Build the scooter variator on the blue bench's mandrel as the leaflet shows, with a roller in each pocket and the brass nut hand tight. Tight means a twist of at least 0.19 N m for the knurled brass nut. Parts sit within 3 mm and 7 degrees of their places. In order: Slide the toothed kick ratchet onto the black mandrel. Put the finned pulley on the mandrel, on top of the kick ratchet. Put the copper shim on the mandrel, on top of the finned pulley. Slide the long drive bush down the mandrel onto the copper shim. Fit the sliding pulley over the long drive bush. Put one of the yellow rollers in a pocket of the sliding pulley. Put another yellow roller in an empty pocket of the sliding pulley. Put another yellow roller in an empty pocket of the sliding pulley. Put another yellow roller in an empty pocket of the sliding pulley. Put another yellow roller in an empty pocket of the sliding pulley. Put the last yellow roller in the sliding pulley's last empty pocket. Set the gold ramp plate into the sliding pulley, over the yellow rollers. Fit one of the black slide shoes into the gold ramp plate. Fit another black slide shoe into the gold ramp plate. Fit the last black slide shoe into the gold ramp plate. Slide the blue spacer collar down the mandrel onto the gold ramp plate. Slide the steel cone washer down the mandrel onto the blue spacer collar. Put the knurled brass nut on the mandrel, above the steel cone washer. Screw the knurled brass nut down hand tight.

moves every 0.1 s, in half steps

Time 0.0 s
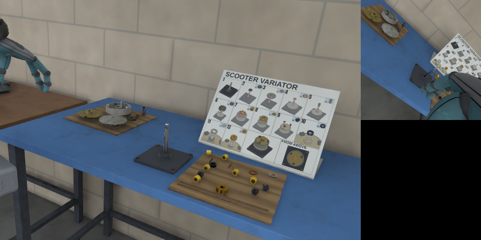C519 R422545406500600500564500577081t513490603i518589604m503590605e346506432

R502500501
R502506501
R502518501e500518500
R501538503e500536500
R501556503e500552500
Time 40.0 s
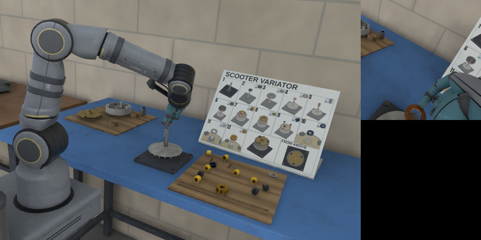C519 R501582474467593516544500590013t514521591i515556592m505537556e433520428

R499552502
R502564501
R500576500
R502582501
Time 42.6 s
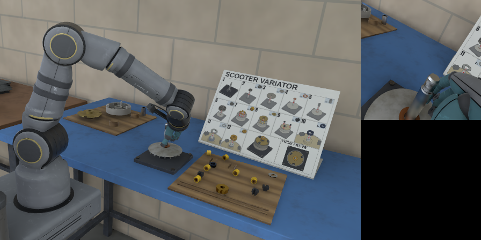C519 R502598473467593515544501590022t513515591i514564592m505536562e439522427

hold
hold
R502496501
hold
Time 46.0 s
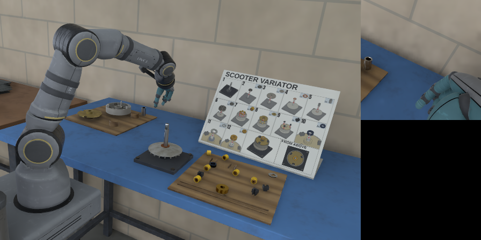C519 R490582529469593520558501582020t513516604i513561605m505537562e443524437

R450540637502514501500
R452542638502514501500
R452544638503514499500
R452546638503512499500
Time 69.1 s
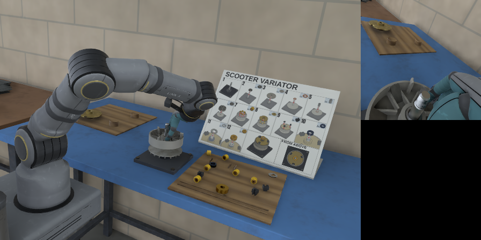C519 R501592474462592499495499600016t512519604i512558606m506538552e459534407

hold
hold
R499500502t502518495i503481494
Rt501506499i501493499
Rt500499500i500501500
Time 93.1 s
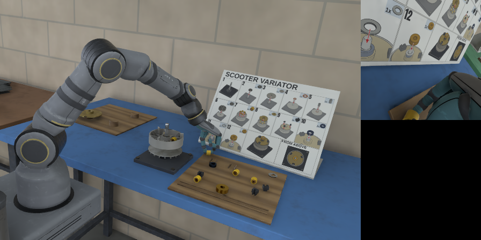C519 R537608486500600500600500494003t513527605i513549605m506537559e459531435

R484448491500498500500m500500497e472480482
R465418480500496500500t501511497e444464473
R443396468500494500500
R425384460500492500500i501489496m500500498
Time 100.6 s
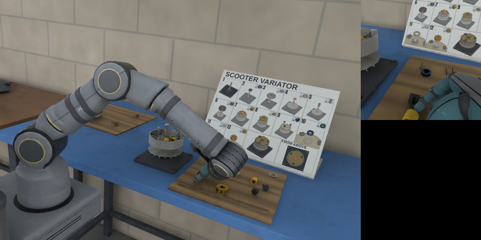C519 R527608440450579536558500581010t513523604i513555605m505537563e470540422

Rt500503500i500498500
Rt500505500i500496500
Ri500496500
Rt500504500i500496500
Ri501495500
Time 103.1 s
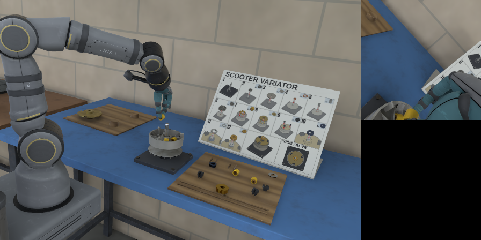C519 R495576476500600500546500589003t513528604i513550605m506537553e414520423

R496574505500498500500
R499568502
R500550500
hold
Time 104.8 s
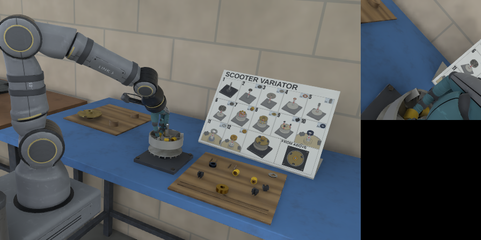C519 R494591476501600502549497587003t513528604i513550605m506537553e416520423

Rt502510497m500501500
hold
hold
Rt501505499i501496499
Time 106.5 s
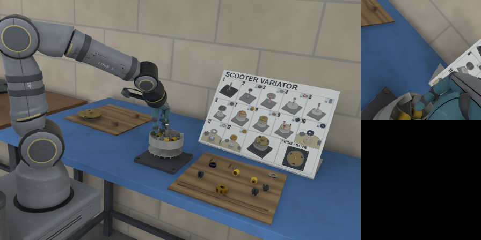C519 R495588476501600502549497587012t513522604i513556605m506537553e414520422

R552410483500502500500t500501500m500500505
R585436471m500499506
R614472462499504502500m500500506
R630502457
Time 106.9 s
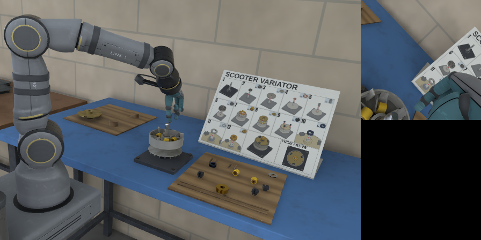C519 R507576472501600502550498587011t513522604i513556605m506536560e420519424

R637522455497504501500
R637534455m499500502
R635544454
R633552456498502499500
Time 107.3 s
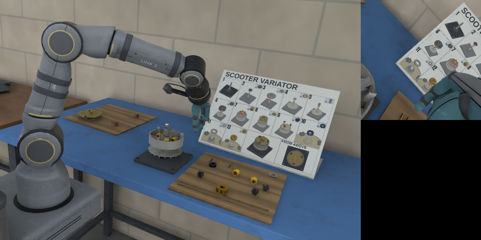C519 R527581465500600501551499586011t513522604i513556605m505536562e438521430

R630558457498504499500
R628564458
R621566460e614564500
R612566461
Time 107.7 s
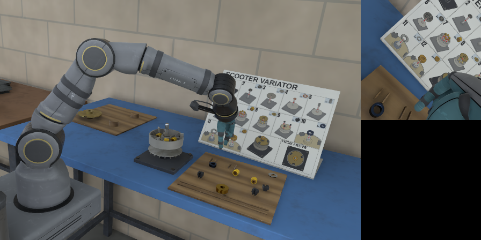C519 R546590459499600500552500585011t513522604i513556605m505536562e456529433

R590566469500504500500
R559562480
R530552491
hold
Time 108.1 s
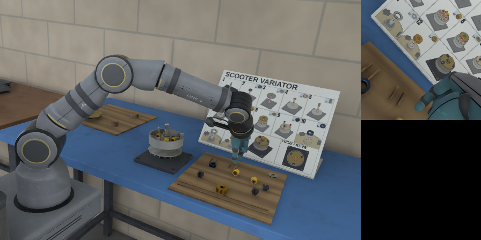C519 R555599455499600500553500585011t513522604i513556605m505536562e467537432

R504516499499500497500
R502506501
hold
hold
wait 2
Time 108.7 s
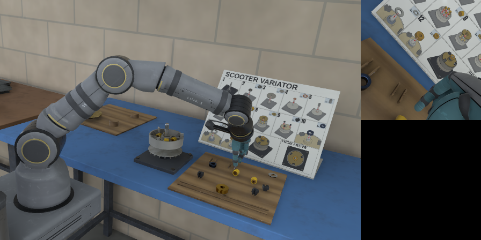C519 R556600455500600500553500585011t513522604i513556605m505536562e468538432

hold
R499498502
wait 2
R500514500
R501530498
R501542498502502501500
R501542498
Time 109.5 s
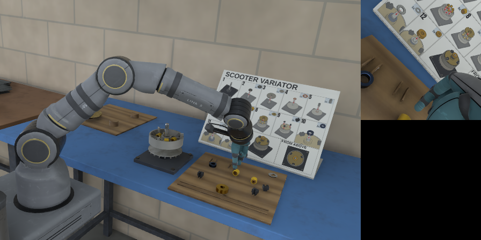C519 R556604455500600500553500585011t513522604i513556605m505536562e468538432

R500530500
R500516500500500500500
hold
hold
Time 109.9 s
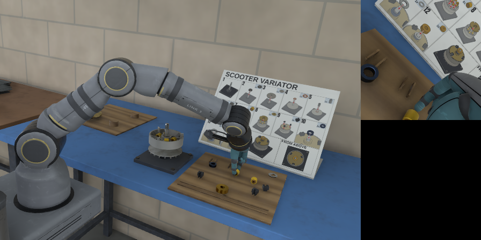C519 R556607455500600500554500584011t513522604i513556605m505536562e469539431

hold
hold
Rt500505500i500495500
hold
Rt500505500i501495500
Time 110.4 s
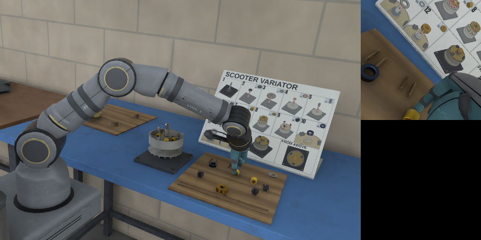C519 R556607455500600500554500584006t513526605i513553605m505536562e469539431

Rt500505500i501494500
hold
Rt500502499i500497499
Rt500506497i500493497m500500498
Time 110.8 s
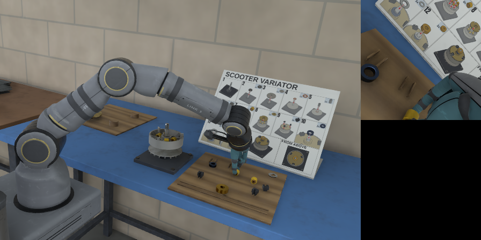C519 R556607455500600500554500584004t513527605i513551606m505536562e469539431

Rt501509496i501491496m501500497
R497490503500498500500t501510497
R492472506500494500500m500500497
R477456511500484500500m500500497
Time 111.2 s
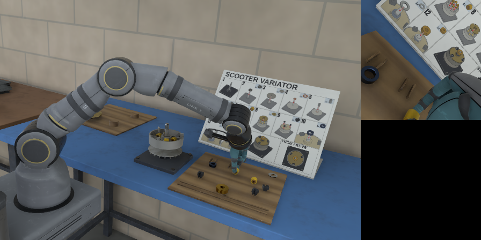C519 R555606455500600500553500585003t513528604i513550605m505537559e469539431

R460446520500470500500
R443442525500458500500m500500497
R433444530500452500500
R429444531500450500500
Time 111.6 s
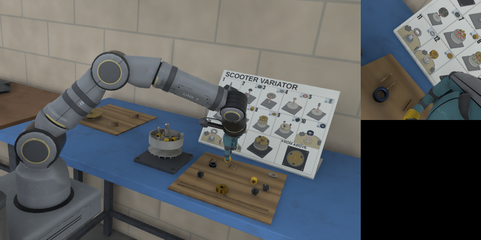C519 R547597459500600500535500594003t513528604i513550605m505537556e465535431

R428446533500448500500m500500498
R428448533500448500500
R426452532499448502500
R425454534499448502500m500501498
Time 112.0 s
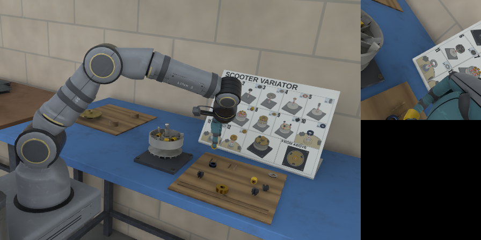C519 R536590464500600500509500600003t513528604i513550605m506537554e461532431

R424456534499448502500
R420460537499446502500
R416464537499448502500
R415468539499448502500
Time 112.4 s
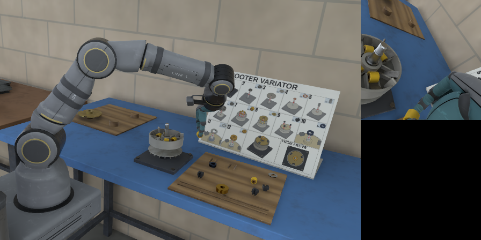C519 R524584469500600500481500598003t513528604i513550605m506538553e456529432

R413472539500448500500
R416476537500448500500
R418482536500448500500
R430496532499454502500
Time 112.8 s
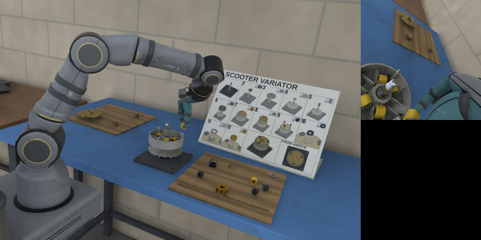C519 R512580475501600500456500590003t513528604i513550605m506538553e451526433

R446516524499466502500
R463536517499478502500
R480550510
R490548505
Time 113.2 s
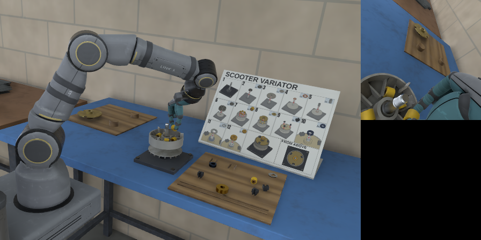C519 R506585477500600500445500584003t513528604i513550605m506538553e450526434

R497534501
hold
hold
hold
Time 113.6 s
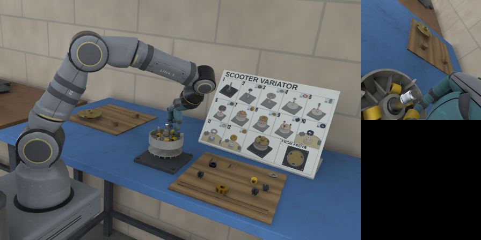C519 R506588478500600500445500583003t513528604i513550605m506538553e450526434

hold
R502504501502500501500
R503506499503500503500
hold
R503506499
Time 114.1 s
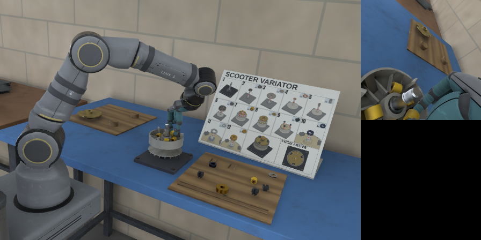C519 R506589477499600501445499583003t513528604i513550605m506538553e451526434

R502510501
R502516501
R500514500
R500510500
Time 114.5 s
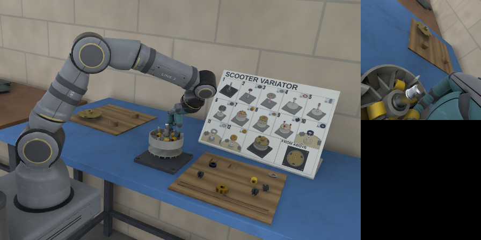C519 R506591477498600501445498583003t513528604i513550605m506538553e451526434

hold
hold
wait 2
Rt500505499i500495499
Rt500501500i500500501
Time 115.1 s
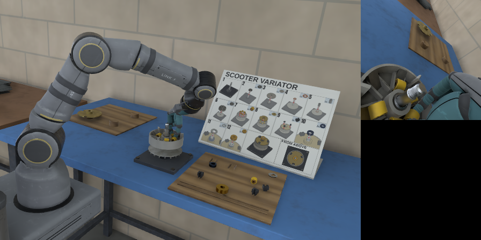C519 R506591477499600501445498583004t513528604i513551605m506538553e452527434

Rt500499500i500501500
Rt500498500i500501500
Rt500498500i500502499
Rt500497500i500503500
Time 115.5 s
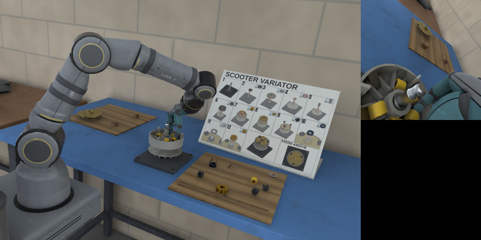C519 R506592477499600501445498583007t513526604i513553605m506538553e451527434

Ri500503500
Rt500497500i500503500m500499504
hold
Rm500500506
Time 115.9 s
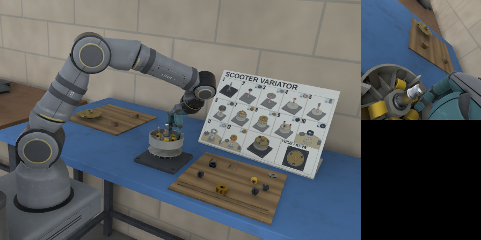C519 R506592477499600501445498583011t513523604i513556605m506537555e451527434

R500486500t500499500m500500506
R502460501
R513444494501506498500m500499503
R535444482504516495500m500500502
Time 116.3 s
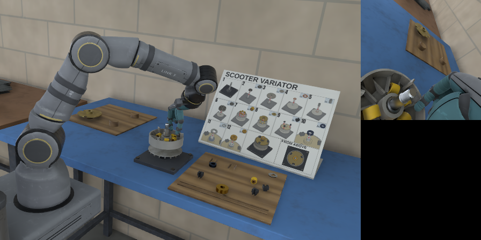C519 R507586477499600501446498584011t513522604i513556605m506536561e451526434

R559466467505528491500
R582494456506538487500
R597516448508544484500
R603530444506548481500
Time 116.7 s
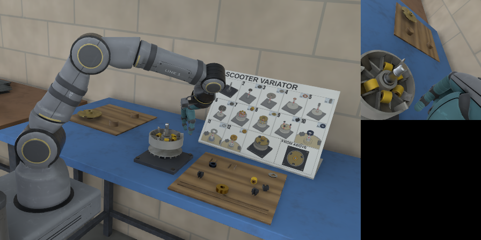C519 R518585471506600504462498593012t513522604i513556605m506537562e452527432

R606536442504550480500
R606538442502550480500
R607538443502550480500
R607538443502550480500
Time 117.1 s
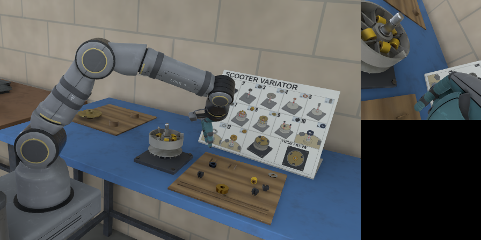C519 R535590462516599503487499599012t513522604i513556605m506537562e456529430

R607538445500550481500
R607538445498550480500
R607540445496550480500
R606540447496548480500
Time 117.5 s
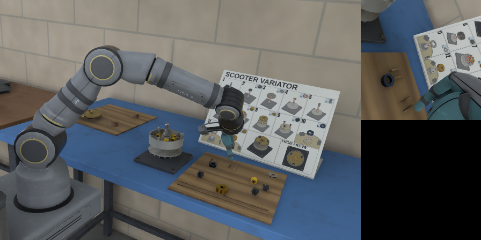C519 R551596453526597497512500599012t513522604i513556605m506537562e462532429

R597536450496544482500
R581528459497538484500
R558520471497528489500
hold
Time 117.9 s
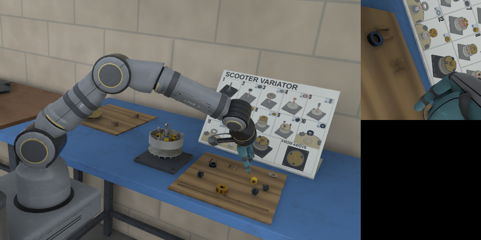C519 R563600447531594490531500595012t513522604i513556605m506537562e467537428

R517506493
hold
R502500501
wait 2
R504514499498500499500
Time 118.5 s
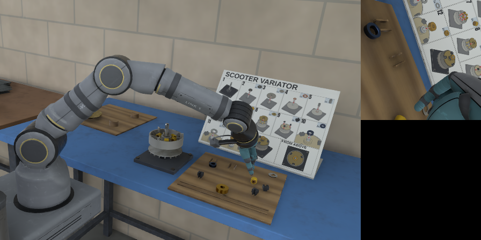C519 R564601446532594489533500594012t513522604i513556605m506537562e468537428

R509528497
R514538496
R514538496
R509526497
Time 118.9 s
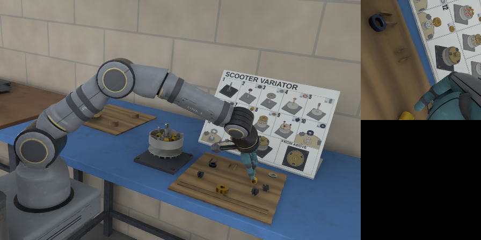C519 R566605445532594489533500594012t513522604i513556605m506537562e470539428

hold
R502506501
hold
hold
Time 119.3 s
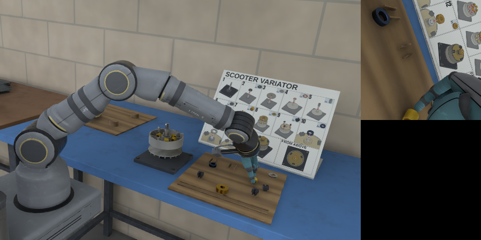C519 R567608445532594488533500594012t513522604i513556605m506537562e471540428

hold
Rt500503500i500498500
Rt500505500i500496500
Ri500496500
Rt500504500i500495500
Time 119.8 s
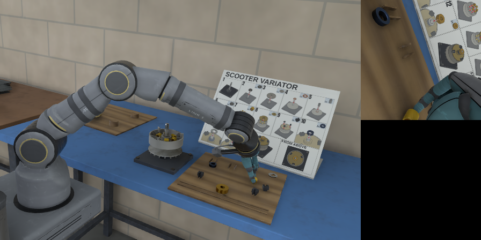C519 R567608445532594488533500594006t513526604i513553605m506537562e471540428

Rt500504500i500495500
Rt500504500i500495500
Rt500503499i500497499
Rt501507497i501493497m500500498
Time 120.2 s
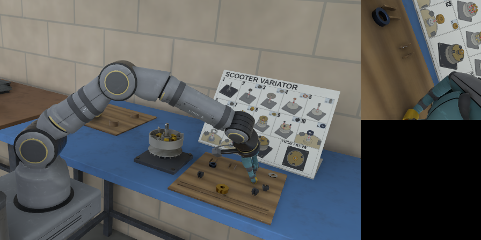C519 R567607445532594489533500594004t513527605i513551606m506537562e471540428

R497496501t501509496i502491496m500500497
R484478505501496503500t501509497
R465458511501490504500t501510497m500500497
R434438522502476507500m500500497
